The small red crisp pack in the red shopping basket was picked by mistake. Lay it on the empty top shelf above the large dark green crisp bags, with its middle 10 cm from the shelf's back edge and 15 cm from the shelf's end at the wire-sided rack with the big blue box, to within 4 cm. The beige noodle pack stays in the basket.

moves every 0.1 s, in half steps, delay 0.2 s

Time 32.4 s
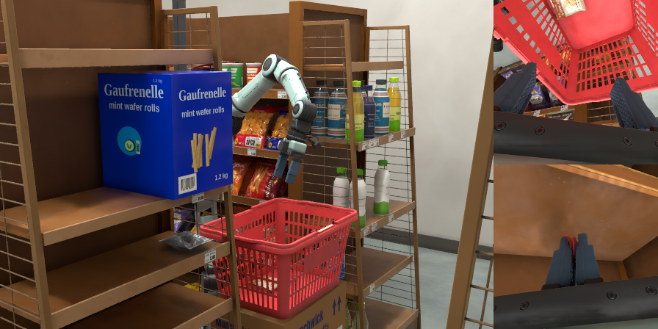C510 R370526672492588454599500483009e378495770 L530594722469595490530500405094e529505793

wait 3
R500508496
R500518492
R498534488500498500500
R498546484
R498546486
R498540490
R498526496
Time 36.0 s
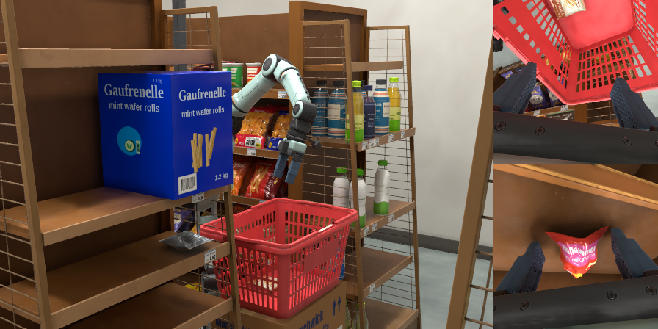C510 R370535670493588454599500484085e377495770 L530594722469595490530500405094e529505793

R522452563
R530456577
R534464581
R534470579
R530478563
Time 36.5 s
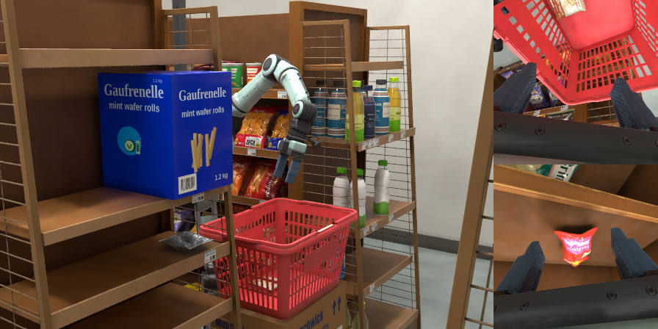C510 R374525683492588453599500484085e375488781 L530594722469595490530500405094e529505793

R523486545
R513494526
hold
R502498504
hold
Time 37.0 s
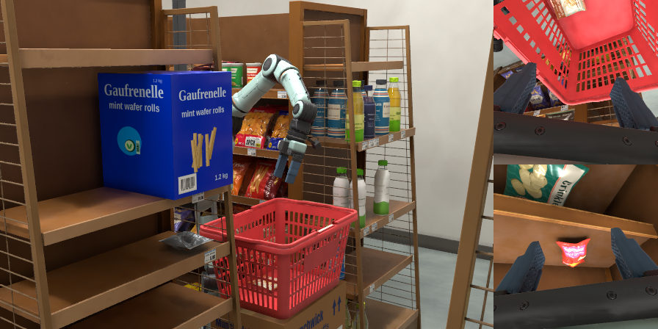C510 R380521694492588453599500484085e373483794 L530594722469595490530500405094e529505793

R500500500
hold
hold
hold
hold
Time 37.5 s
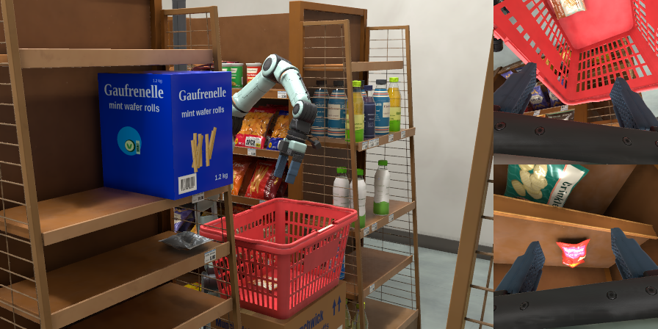C510 R380521694493588454599500484085e373483794 L530594722469595490530500405094e529505793

hold
hold
hold
hold
hold
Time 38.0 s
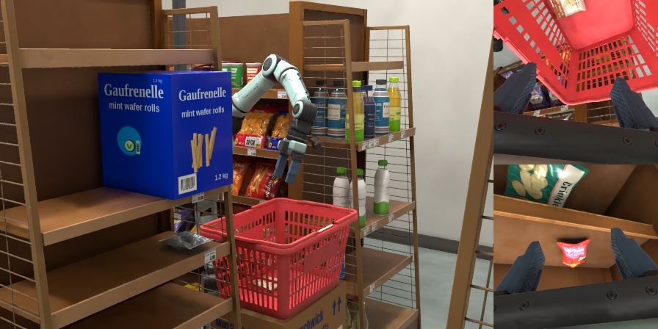C510 R380521694493588454599500484085e373483794 L530594722469595490530500405094e529505793

done
